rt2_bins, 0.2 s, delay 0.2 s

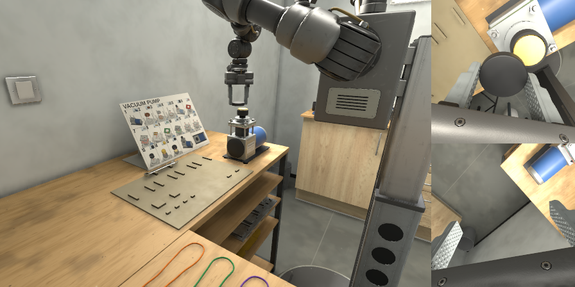R 337 -301 533, 0 0 -100, 53 85 0, 110. L 477 -6 269, 0 0 -100, -74 -67 0, 55. Base. Camera -8 886 444, 53 -78 -34, -83 -56 0

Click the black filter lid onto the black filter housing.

0 128 128 128 128 128 128 0 128 125 124 129 128 128 149 128 128 128
